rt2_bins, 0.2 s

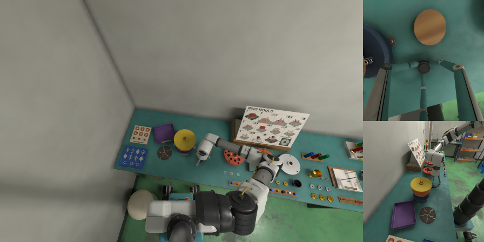R 358 -152 19, 0 0 -100, -87 -49 0, 33, tips 0 -22 199, 21 11 199, -19 11 199. Base. Camera 42 -9 1227, 48 0 -87, -1 -100 0

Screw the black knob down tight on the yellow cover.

0 128 128 130 128 128 132 230 128 130 127 125 127 127 131 126 127 128 128 128
